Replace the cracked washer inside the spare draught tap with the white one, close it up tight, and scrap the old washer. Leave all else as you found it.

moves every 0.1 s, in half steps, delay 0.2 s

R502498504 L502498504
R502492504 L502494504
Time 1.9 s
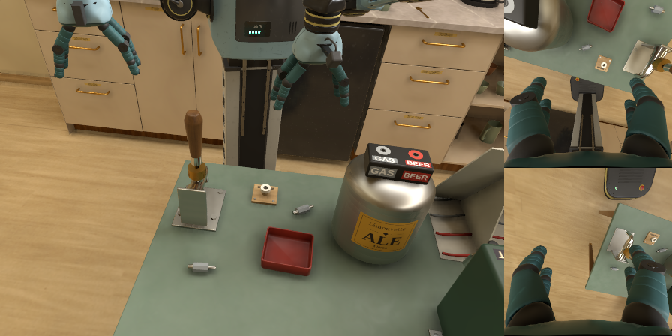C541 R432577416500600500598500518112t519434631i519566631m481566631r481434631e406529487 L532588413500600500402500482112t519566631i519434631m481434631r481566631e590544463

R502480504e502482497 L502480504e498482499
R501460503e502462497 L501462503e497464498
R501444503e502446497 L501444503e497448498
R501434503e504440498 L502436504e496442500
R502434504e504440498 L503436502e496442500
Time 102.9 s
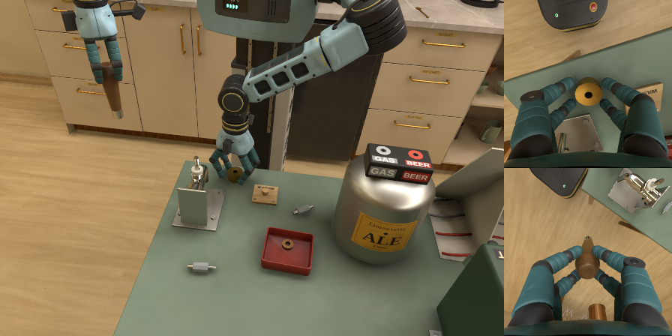C541 R432586426500600500541500409011t519486630i519513630m481512630r481487630e392551488 L496653429500600500591500459037t519527631i519474631m481473631r481526631e560556428

Ri504486494m505488495r505513494 Lt500494500i500505500m500505500r500494500
Ri504486494m505488495r505513494 Lt500494500i500505500m500505500r500494500
Ri504486494m505488495r505513494 Lt500495500i500505500r500494500
Ri504486494m505488495r505513495 Lt500499500i500505500m500505500r500494500
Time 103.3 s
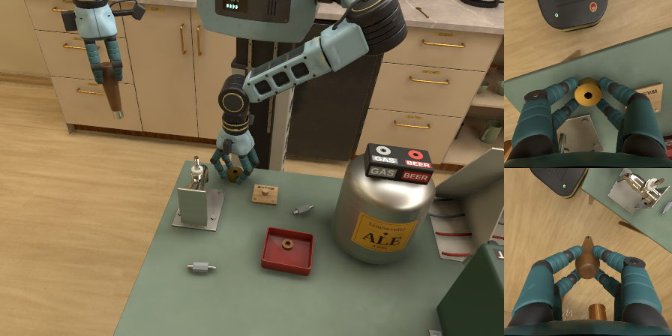C541 R432586426500600500541500409011t519486630i519513630m481512630r481487630e392551488 L496653429500600500591500459026t519521631i519479631m481479631r481520631e560556428

Ri504486494m505488495r505513495 Li500499500m500504500r500499500
Ri504486494m505488495r505513495 Lm500505500
Ri504486494m505488495r505513494 Lt500496499i500505498m500503499r500494498
Ri504486494m505488495r505513494 Lt500492497i500513496m500508497r500488495
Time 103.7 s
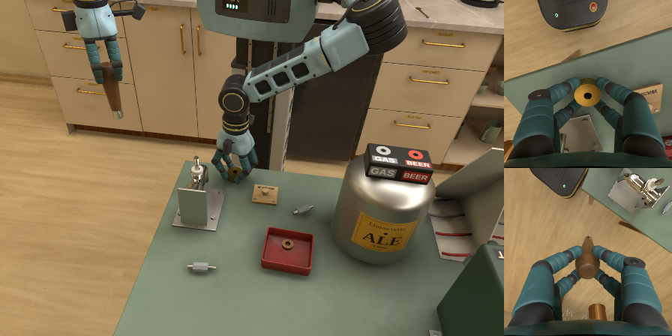C541 R432586426500600500541500409011t519486630i519513630m481512630r481487630e392551488 L496653429500600500591500459021t519519632i519482632m481483631r481516632e560556428

Ri504486494m505488495r505513494 Lt500491497i500514496m500510496r500486495
Ri504486494m505488495r505513495
Ri504486494m505488495r505513495 Li500512496m500511496
Ri504486494m505488495r505513495 Li500513495r500487495
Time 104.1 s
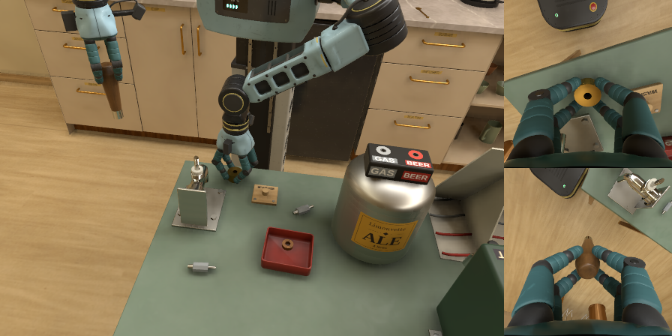C541 R432586426500600500541500409011t519486630i519513630m481512630r481487630e392551488 L496653429500600500591500459017t519516631i519483631m481485631r481514631e560556428

Ri504486494m505488495r505513494 Lm500511495
Ri504486494m505488495r505513494 Lt500493497
Ri504486494m505488495r505513494 Li500514495m500512495
Ri504486494m505488495r505513495 L501496503t500492497r500486494
Ri504486494m505488495r505513495 L501478503
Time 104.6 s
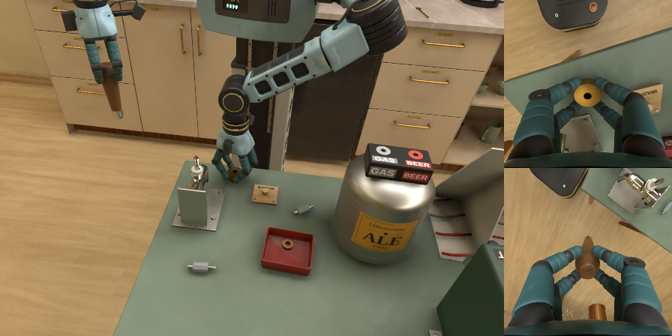C541 R432586426500600500541500409011t519486630i519513630m481512630r481487630e392551488 L496653429500600500591500459017t519516631i519483631m481485630r481514631e560556428

Ri504486494m505488495r505513495 L502456501i500515494m500512495r500485494
Ri504486494m505488495r505513494 L499434497500498500500m500513495
Ri504486494m505488495r505513494 L497416493500494500500
Ri504486494m505488495r505513494 L490402485500488500500t499491497i500517493m500514494r500483493
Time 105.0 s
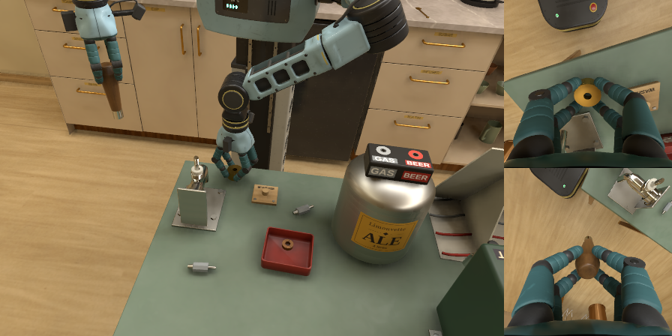C541 R432586426500600500541500409011t519486630i519513630m481512630r481487631e392551488 L496650429500600500591500459016t519516630i519483631m481485630r481514631e561554428

Ri504486494m505488495r505513495 L481388474500482500500
Ri504486494m505488495r505513495 L473382463500478500500
Ri504486494m505488495r505513495 L469378455500476500500r500484493
Rt499508497i504486494m505488495r505513494 L462382447500474500500
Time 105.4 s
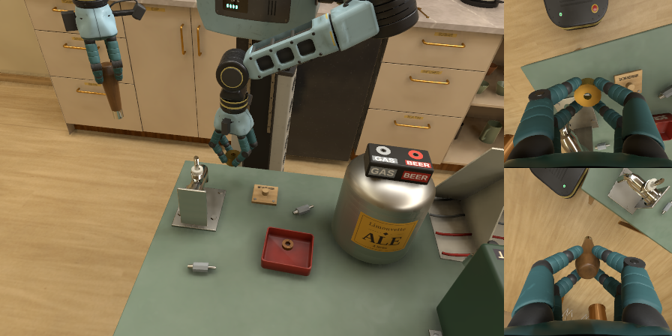C541 R432586426500600500541500409011t519486630i519513630m481512630r481487630e392551488 L495636427500600500593500464016t519515630i519484631m481485630r481513631e564547428

Ri504486494m505488495r505513494 L457390436500474500500
Ri504486494m505488495r505513494 L449408427500474500500
Ri504486494m505488494r505513494 L442428418500474500500
Ri504486494m505488494r505513494 L442456418500478500500
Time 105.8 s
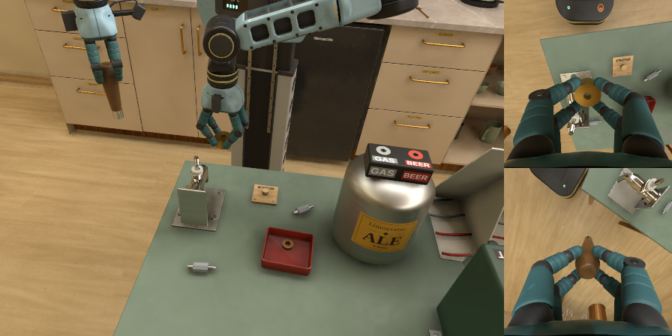C541 R432586426500600500541500409011t519486630i519513630m481512630r481487630e392551488 L489617418500600500597500477016t519515630i519484631m481485630r481513631e562541430

Ri504486494m505488495r505513495 L449480427499480502500
Ri504486494m505488495r505513495 L466508449
Ri504486494m505488495r505513495 L483526471
Ri504486494m505488495r505513494 L496528488
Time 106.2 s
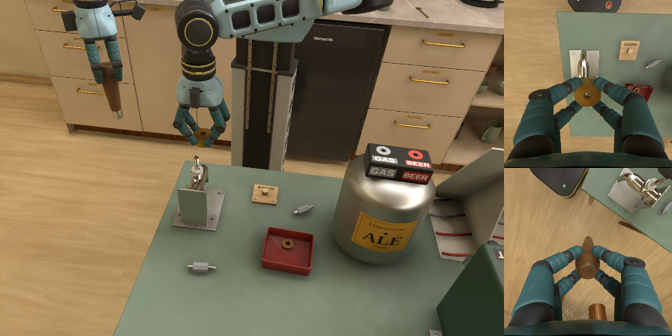C541 R432586426500600500541500409011t519486630i519513630m481512630r481487630e392551488 L480608405501600501599499490016t519515630i519484631m481485630r481513631e551541431

Ri504486494m505488495r505513494
Ri504486494m505488495r505513494
Ri504486494m505488495r505513495
Ri504486494m505488495r505513495
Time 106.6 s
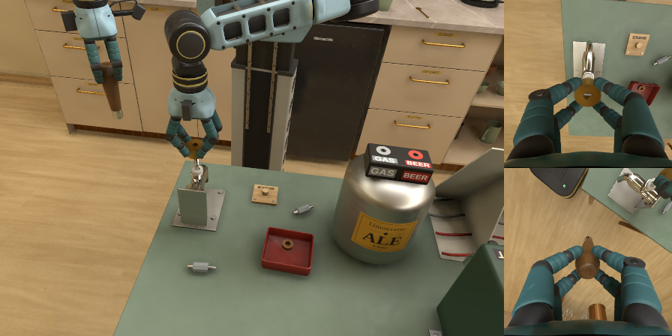C541 R432586426500600500541500409011t519486630i519513630m481512630r481487630e392551488 L477612401500600500600500493016t519515630i519484631m481485630r481513631e547544431

Ri504486494m505488495r505513495
Ri504486494m505488495r505513494 L503504502
Ri504486494m505488495r505513494 L502516504
Ri504486494m505488495r505513494 L502526504
Ri504486494m505488495r505513495 L502534504
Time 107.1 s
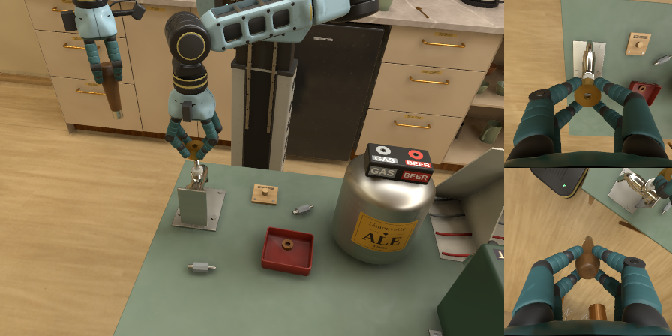C541 R432586426500600500541500409011t519486630i519513630m481512630r481487630e392551488 L477612401500600500600500493016t519515630i519484631m481485630r481513631e547544431

Ri504486494m505488495r505513495 L503536502
Ri504486494m505488495r505513495 L503536502
Ri504486494m505488495r505513494 L503534502
Ri504486494m505488495r505513494 L503532502
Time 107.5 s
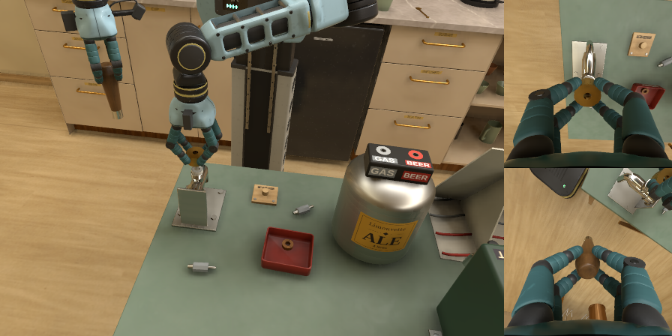C541 R432586426500600500541500409011t519486630i519513630m481512630r481487630e392551488 L477617401500600500600500493016t519515630i519484631m481485630r481513631e547546431

Ri504486494m505488495r505513494 L503528502
Ri504486494m505488495r505513494 L503522502
Ri504486494m505488495r505513495 L502516501
Ri504486494m505488495r505513495 L503510502
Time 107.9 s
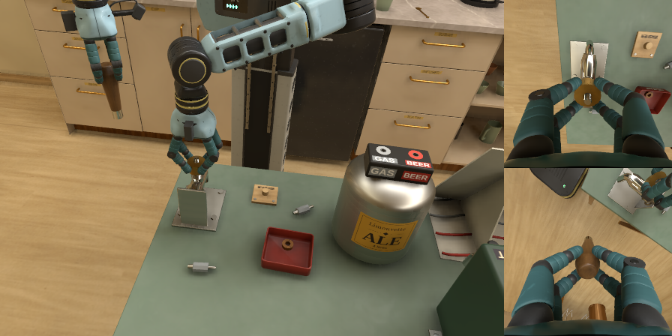C541 R432586426500600500541500409011t519486630i519513630m481512630r481487630e392551488 L477623401500600500600500493016t519515630i519484631m481485630r481513631e546549430

Ri504486494m505488495r505513495
Ri504486494m505488495r505513494
Ri504486494m505488495r505513494
Ri504486494m505488495r505513494
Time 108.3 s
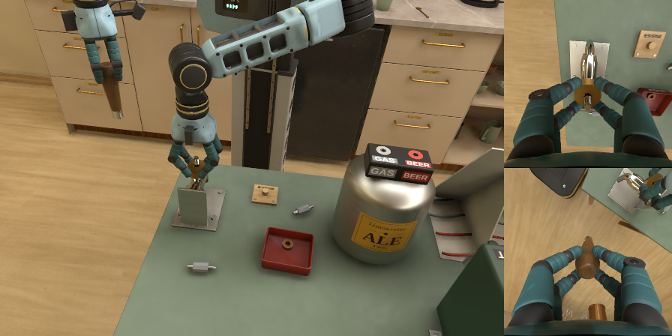C541 R432586426500600500541500409011t519486630i519513630m481512630r481487630e392551488 L477625401500600500600500493016t519515630i519484631m481485630r481513631e546550430

Ri504486494m505488495r505513494 L502502504500504500500
Ri504486494m505488495r505513495 L502502504500542500500
Ri504486494m505488495r505513495 L502502504500586500500
Ri504486494m505488495r505513495 L502502504500622500500
Ri504486494m505488495r505513494 L502502504500642500500t500492497m500515493
Ri504486494m505488495r505513494 L503502502500648500500
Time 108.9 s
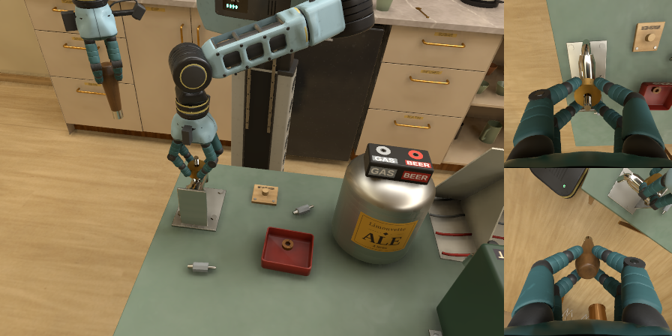C541 R432586426500600500541500409011t519486630i519513630m481512630r481487630e392551488 L477625401500600500597500475016t519515630i519484631m481486630r481513631e546551430

Ri504486494m505488495r505513494 L503500502500652500500
Ri504486494m505488495r505513494 L503500502500652500500
Ri504486494m505488495r505513495 L503500502498652499500
Ri504486494m505488495r505513495 L503500502498652499500
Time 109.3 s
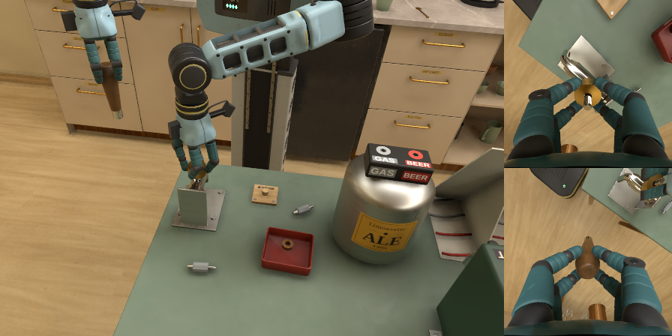C541 R432586426500600500541500409011t519486630i519513630m481512630r481487630e392551488 L477625401500600500550500414015t519515630i519484631m481486630r481514631e546552430

Ri504486494m505488495r505513495 L503500502500652500500e499506502
Ri504486494m505488495r505513494 L504500500500650500500
Ri504486494m505488495r505513494 L504500500500650500500
Ri504486494m505488495r505513494 L504500500500650500500
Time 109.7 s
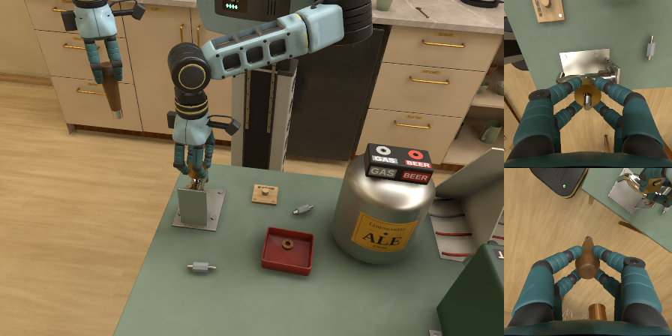C541 R432586426500600500541500409011t519486630i519513630m481512630r481487630e392551488 L477625401500600500469500405015t519515630i519484631m481486630r481514631e546554430

Ri504486494m505488495r505513494 L504500500500650500500
Ri504486494m505488495r505513494 L504500500499650502500
Ri504486494m505488495r505513495 L504500500499650502500
Ri504486494m505488495r505513495 L503500499499650502500
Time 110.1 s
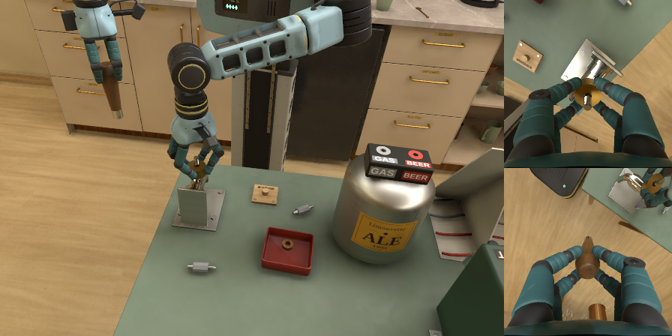C541 R432586426500600500541500409011t519486630i519513630m481512630r481487630e392551488 L477625401501600500409501460015t519515630i519484631m481486630r481514631e547555430

Ri504486494m505488495r505513495 L503500499500650500500
Ri504486494m505488495r505513494 L503500499500650500500
Ri504486494m505488495r505513494 L503500499500652500500
Ri504486494m505488495r505513494 L503500499500652500500
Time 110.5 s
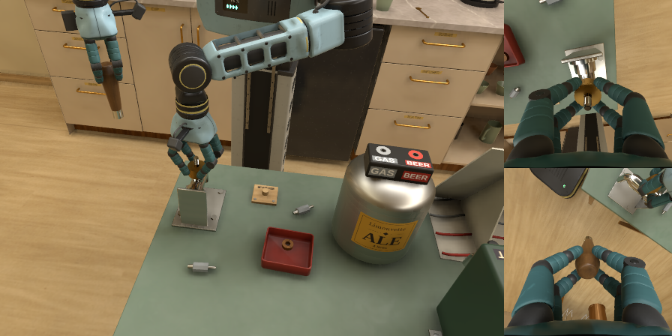C541 R432586426500600500541500409011t519486630i519513630m481512630r481487630e392551488 L477625402500600500409500541015t519515630i519484631m481486630r481514631e547556430

Ri504486494m505488495r505513494 L503500499500650500500
Ri504486494m505488495r505513495 L501500498500650500500
Ri504486494m505488495r505513495 L500500500500650500500e495500501
Ri504486494m505488495r505513495 L502500501500650500500t499492498i501517493m501514494r501483493
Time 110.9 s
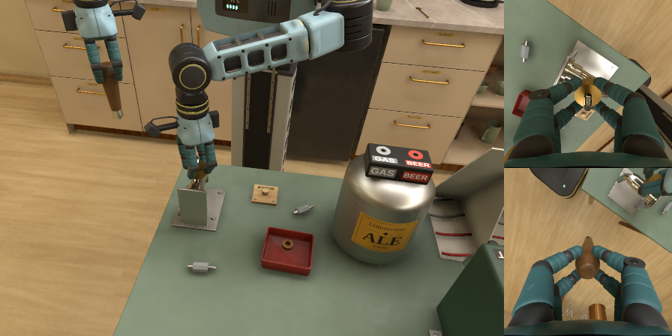C541 R432586426500600500541500409011t519486630i519513630m481512630r481487630e392551488 L477625401500600500469500595015t519515630i519484631m481486630r481514631e547557430

Ri504486494m505488495r505513494 L502500501500648500500t499494499i501513495m501511496r501487495
Ri504486494m505488495r505513494 L500500500500622500500t500498499i500505498m500504498r500495498
Ri504486494m505488495r505513494 L500500500500588500500t500501500i500499500m500499500r500501500
Ri504486494m505488495r505513494 L500500500500550500500t500503500i500497500m500497500r500503500
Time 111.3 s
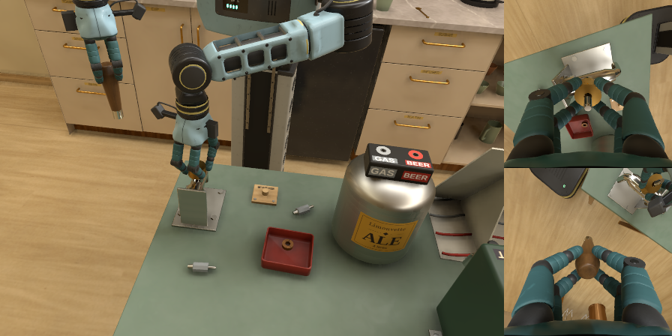C541 R432586426500600500541500409011t519486630i519513630m481512630r481487630e392551488 L477625401500600500550500587016t519516631i519484631m481486630r481514631e547557430

Ri504486494m505488494r505513494 Lt500504500i500495500m500495500r500504500
Ri504486494m505488495r505513495 Lt500507500i500494500m500492500r500508499
Ri504486494m505488495r505513495 Lt499507500r500508499
Ri504486494m505488495r505513495 Lt499504500m500496501r500506500
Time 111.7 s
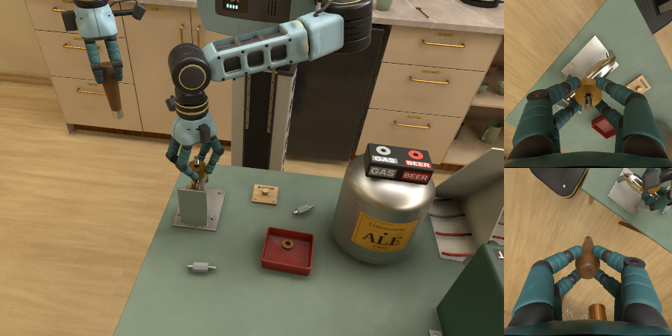C541 R432586426500600500541500409011t519486630i519513630m481512630r481487630e392551488 L477625401500600500579500562022t519519631i519481631m481483630r481518631e547557430

Ri504486494m505488495r505513494 Lt499500500m500498501r500502500
Ri504486494m505488495r505513494 Lt500499500r500499500
Ri504486494m505488495r505513494 Lr500499500
Ri504486494m505488495r505513494 L503498502
Ri504486494m505488495r505513495
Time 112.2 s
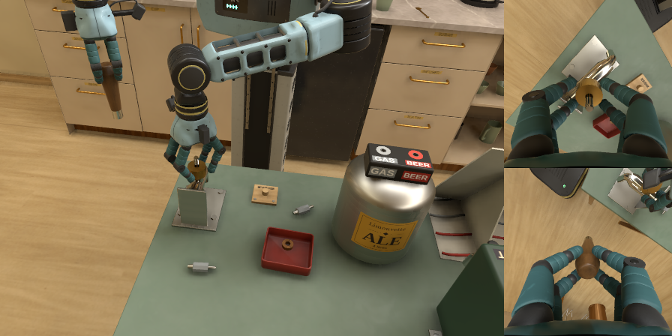C541 R432586426500600500541500409011t519486630i519513630m481512630r481487630e392551488 L477625401500600500579500561032t518524631i519476631m481476631r481524631e547557430

Ri504486494m505488495r505513495
Ri504486494m505488495r505513495
Ri504486494m505488495r505513494
Ri504486494m505488495r505513494
Ri504486494m505488495r505513494
Ri504486494m505488495r505513494 L503498502500480500500
Ri504486494m505488495r505513495 L503498502500436500500
Ri504486494m505488495r505513495 L503498502500394500500
Ri504486494m505488495r505513495 L502500504499366502500
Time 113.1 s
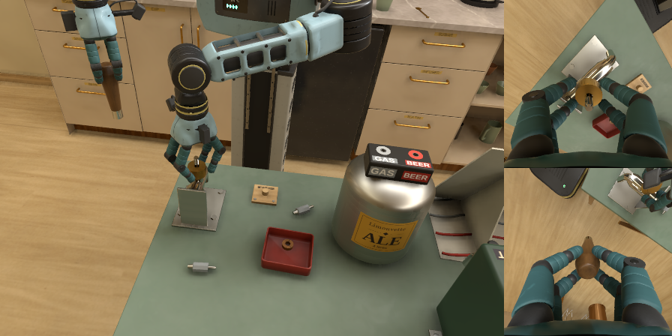C541 R432586426500600500541500409011t519486630i519513630m481512630r481487630e392551488 L477625401500600500578500563032t518524631i519476631m481476631r481524631e547557430

Ri504486494m505488495r505513494 L502500504499356502500
Ri504486494m505488495r505513494 L503498502499352502500
Ri504486494m505488495r505513494 L503498502500350500500
Ri504486494m505488495r505513494 L502498501500350500500
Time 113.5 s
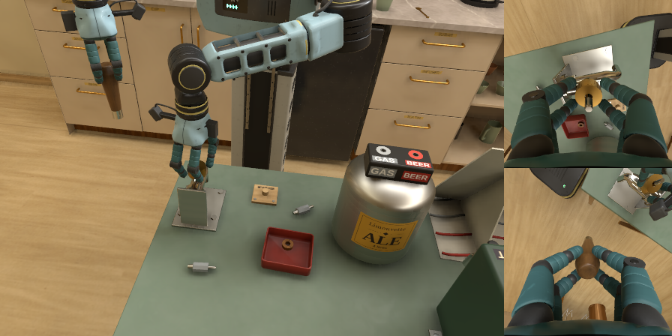C541 R432586426500600500541500409011t519486630i519513630m481512630r481487630e392551488 L477625401500600500524500597032t518524631i519476631m481476631r481524631e547557430

Ri504486494m505488495r505513495 L502498501500350500500e493494500
Ri504486494m505488495r505513495 L502498501500350500500
Ri504486494m505488495r505513495 L503498502499350502500
Ri504486494m505488495r505513494 L503498502500350500500
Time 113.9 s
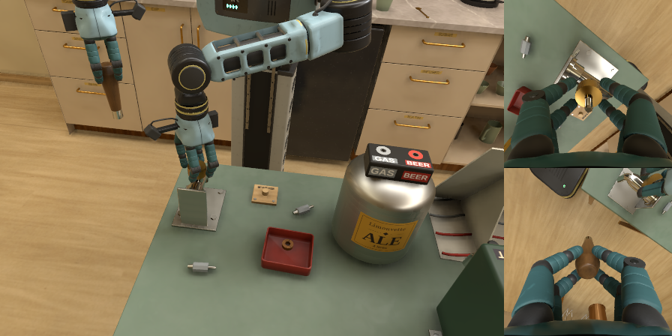C541 R432586426500600500541500409011t519486630i519513630m481512630r481487630e392551488 L477625401500600500445500583032t518524631i519476631m481476631r481524631e547557430

Ri504486494m505488495r505513494 L503498502500350500500
Ri504486494m505488495r505513494 L503500502500350500500
Ri504486494m505488495r505513494 L502500504500350500500
Ri504486494m505488495r505513495 L502500504500350500500e492490502
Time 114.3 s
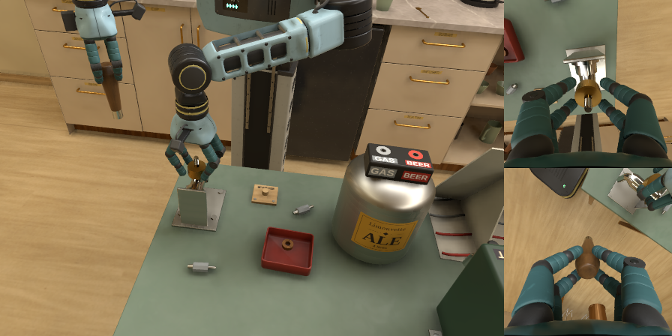C541 R432586426500600500541500409011t519486630i519513630m481512630r481487630e392551488 L477625401500600500401500515032t518524631i519476631m481476631r481524631e547556430

Ri504486494m505488495r505513495 L502498504500350500500
Ri504486494m505488495r505513495 L503498502500350500500
Ri504486494m505488495r505513494 L502498501500350500500
Ri504486494m505488495r505513494 L502498501500348500500
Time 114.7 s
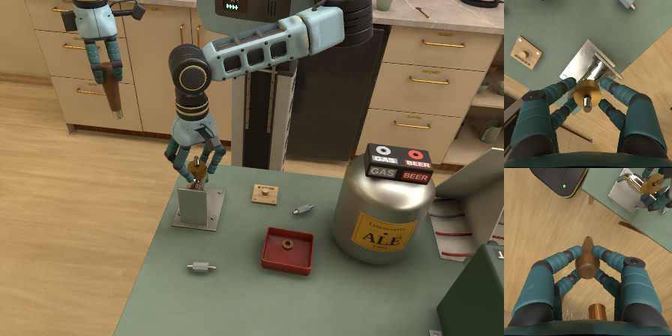C541 R432586426500600500541500409011t519486630i519513630m481512630r481487630e392551488 L477625401500600500423500436032t518524631i519476631m481476631r481524631e547554430

Ri504486494m505488495r505513494 L502498501500348500500
Ri504486494m505488495r505513495 L503498502500350500500
Ri504486494m505488495r505513495 L503498502500350500500
Ri504486494m505488495r505513495 L503498502500350500500
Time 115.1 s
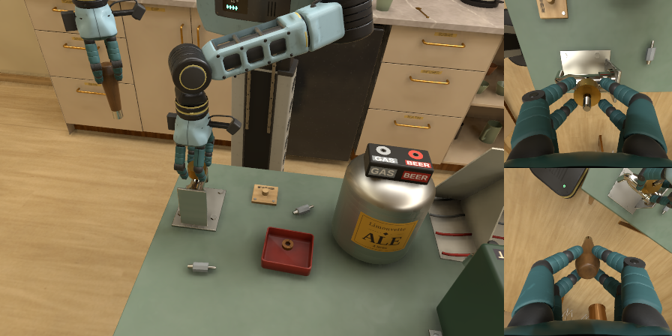C541 R432586426500600500541500409011t519486630i519513630m481512630r481487630e392551488 L477625401500600500496500400032t518524631i519476631m481476631r481524631e546553430

Ri504486494m505488495r505513494 L503498502500366500500t500496500i500504500m500505500r500496500
Ri504486494m505488495r505513494 L503498502500398500500
Ri504486494m505488495r505513494 L503498502500436500500t500496500i500504500m500505500r500496500
Ri504486494m505488495r505513494 L502498504500466500500t500496500i500504500m500505500r500496500
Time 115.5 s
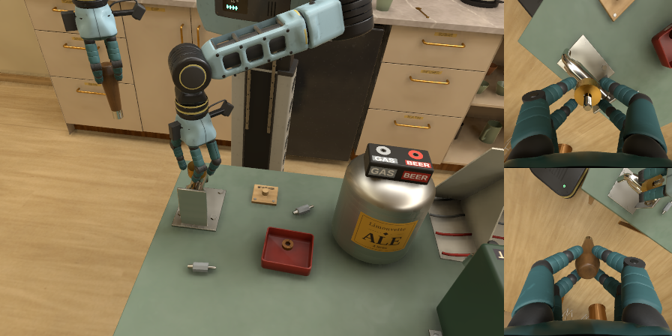C541 R432586426500600500541500409011t519486630i519513630m481512630r481487630e392551488 L477625401500600500570500429030t518523631i519477631m481477631r481523631e546551430

Ri504486494m505488495r505513495 Lt500496500i500504500m500505500r500496500
Ri504486494m505488495r505513495 Lt500496500i500504500m500505500r500496500
Ri504486494m505488495r505513495 L502498501t500501500i500499500m500500499r500496500
Ri504486494m505488495r505513494 Lt500497499i500505499m500506498r500496499
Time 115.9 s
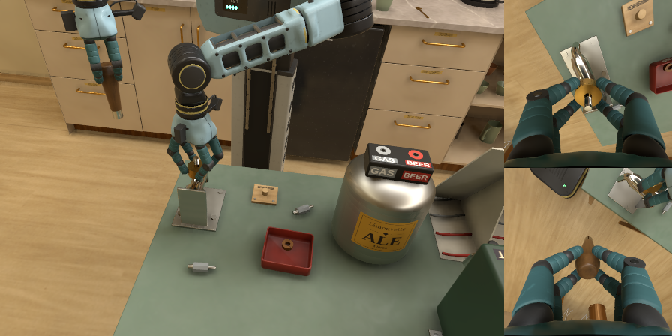C541 R432586426500600500541500409011t519486630i519513630m481512630r481487630e392551488 L477625401500600500587499451021t518519631i519481631m481482631r481518631e546551430

Ri504486494m505488495r505513494 Lt500493497i500511496m500512495r500490496
Ri504486494m505488495r505513494 L502498501500506500500t500488496i500517493m500518493r500485494
Ri504486494m505488495r505513494 L503498502500542500500i500516494m500515494
Ri504486494m505488495r505513495 L503498502500588500500
Ri504486494m505488495r505513495 L503498502502624501500
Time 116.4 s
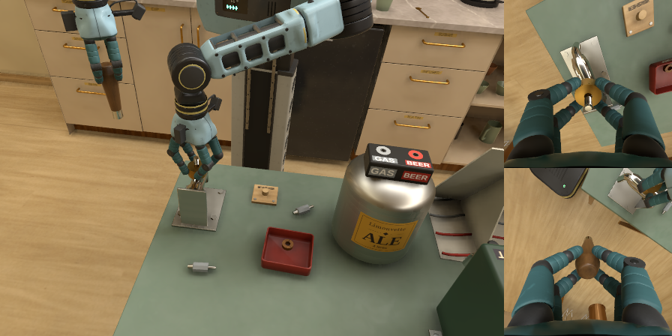C541 R432586426500600500541500409011t519486630i519513630m481512630r481487630e392551488 L477625401500600500587499451017t519517630i519483630m481486630r481515630e545551430

Ri504486494m505488495r505513495 L503498502500642500500t499491497i500515494
Ri504486494m505488495r505513494 L503498502500648500500
Ri504486494m505488495r505513494 L503498502500648500500
Ri504486494m505488495r505513494 L504498500500650500500
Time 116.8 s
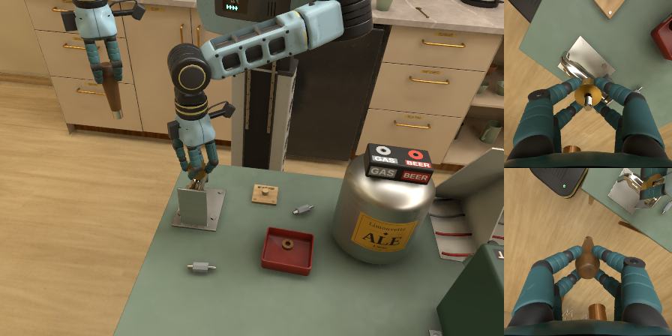C541 R432586426500600500541500409011t519486630i519513630m481512630r481487630e392551488 L477625401500600500547500412017t519516630i519483631m481486630r481515630e546552430

Ri504486494m505488495r505513494 L504496500499650502500
Ri504486494m505488495r505513494 L504498500499650502500
Ri504486494m505488495r505513495 L503498499500650500500
Ri504486494m505488495r505513495 L503496499500650500500
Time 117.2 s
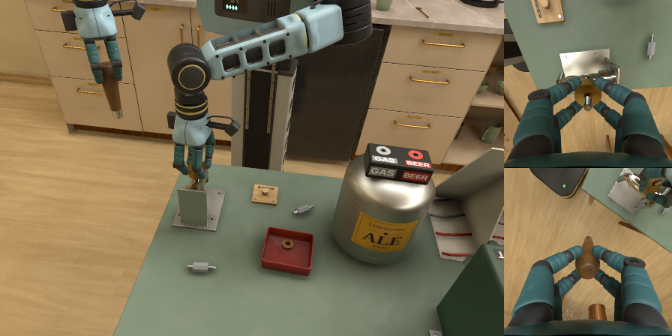C541 R432586426500600500541500409011t519486630i519513630m481512630r481487630e392551488 L477625401500600500467500406017t519516630i519483631m481486630r481514630e546554430

Ri504486494m505488495r505513495 L503496499500650500500e499502502
Ri504486494m505488495r505513494 L503496499499650502500
Ri504486494m505488495r505513494 L503496499499652502500
Ri504486494m505488495r505513494 L503496499499652502500
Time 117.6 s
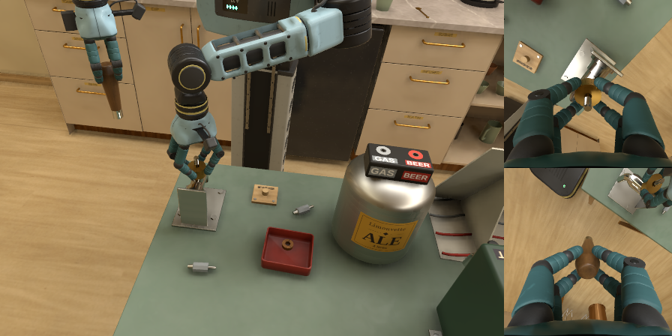C541 R432586426500600500541500409011t519486630i519513630m481512630r481487630e392551488 L477625401500600500408501461016t519516630i519483631m481486630r481514630e547555430

Ri504486494m505488495r505513494 L503496499500650500500
Ri504486494m505488495r505513494 L501496498500650500500
Ri504486494m505488495r505513495 L501496498500650500500
Ri504486494m505488495r505513495 L500496500499650502500
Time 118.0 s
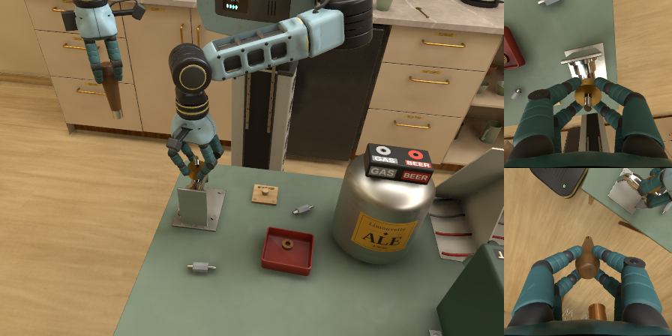C541 R432586426500600500541500409011t519486630i519513630m481512630r481487630e392551488 L477625401500600500410500543016t519516630i519483630m481486630r481515630e547556430

Ri504486494m505488495r505513495 L500496500499650502500
Ri504486494m505488495r505513494 L500496500500652500500
Ri504486494m505488495r505513494 L500496500500652500500
Ri504486494m505488495r505513494 L500496500500652500500
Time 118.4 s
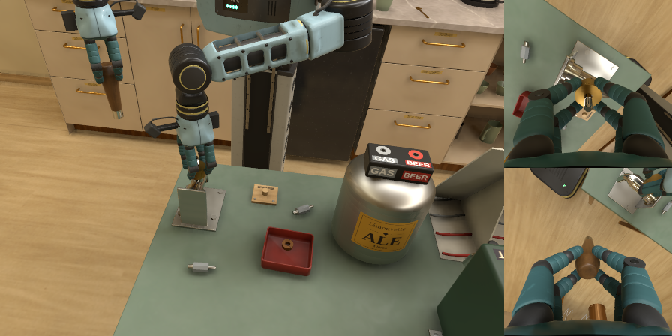C541 R432586426500600500541500409011t519486630i519513630m481512630r481487630e392551488 L477625401500600500471500596016t519516630i519483630m481486630r481515630e547557430

Ri504486494m505488495r505513494 L502496501500646500500t499493497i501512495m501510496r501490496
Ri504486494m505488495r505513494 L501496503500620500500t500497499i500505499m500504499r500496499
Ri504486494m505488495r505513495 L501498503500586500500t500501500i500499500m500499500r500501500
Ri504486494m505488495r505513495 L501498503500548500500t500503500i500497500m500497500r500503500
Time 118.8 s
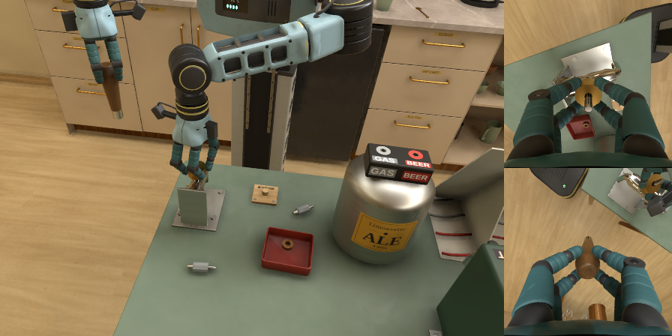C541 R432586426500600500541500409011t519486630i519513630m481512630r481487630e392551488 L477625401500600500552500586017t519516630i519484630m481487630r481515630e547558430

Ri504486494m505488495r505513495 L501498503500524500500t500504500i500495500m500495500r500504500
Ri504486494m505488495r505513494 Lt499506500i500494500m500491500r500507500
Ri504486494m505488495r505513494 Lt499506500i500496500m500490500r500507500
Ri504486494m505488495r505513494 Lt499503500m500494500r500506500
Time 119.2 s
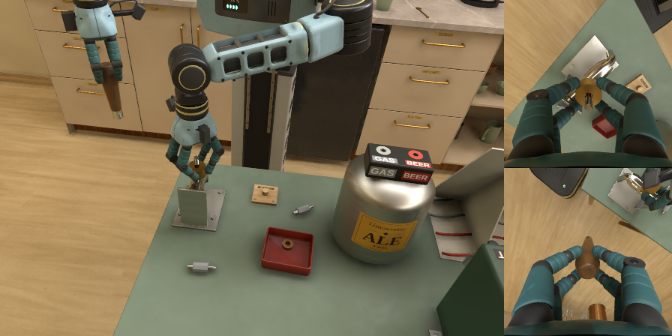C541 R432586426500600500541500409011t519486630i519513630m481512630r481487630e392551488 L477625401500600500579500561023t519520631i519480631m481484631r481518631e547558430

Ri504486494m505488495r505513494 Lt500500501m500498500r500502500
Ri504486494m505488495r505513494 L503500502500478500500t500499500
Ri504486494m505488495r505513495 L503500502500434500500r500499500
Ri504486494m505488495r505513495 L503500502499392502500e500492500
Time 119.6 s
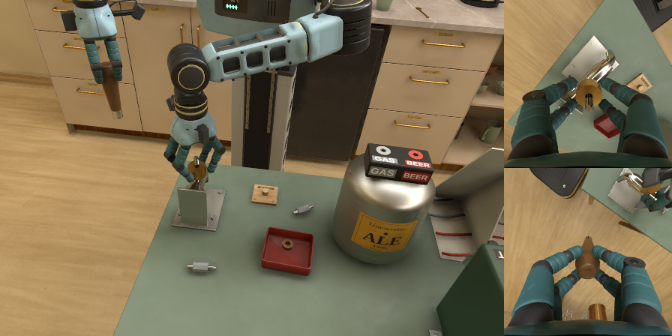C541 R432586426500600500541500409011t519486630i519513630m481512630r481487630e392551488 L477625401500600500580500560032t518525631i519477631m481476631r481525631e547558430

Ri504486494m505488495r505513495 L503498502499366502500
Ri504486494m505488495r505513494 L503498502499356502500
Ri504486494m505488495r505513494 L503498502500352500500
Ri504486494m505488495r505513494 L503498502500350500500
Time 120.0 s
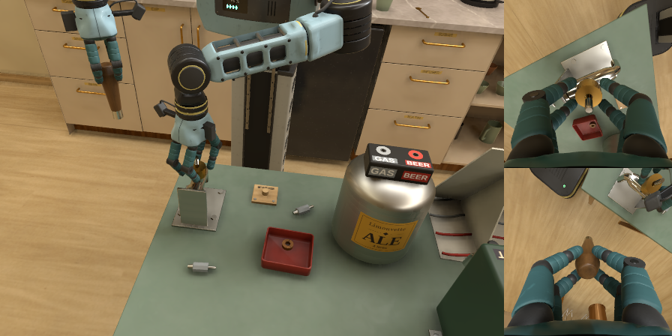C541 R432586426500600500541500409011t519486630i519513630m481512630r481487630e392551488 L477625401500600500544500590031t518524631i519477631m481476631r481524631e547557430

Ri504486494m505488495r505513494 L503498502500350500500
Ri504486494m505488495r505513494 L503498502500350500500
Ri504486494m505488495r505513494 L503498502499350502500
Ri504486494m505488495r505513495 L503498502500350500500
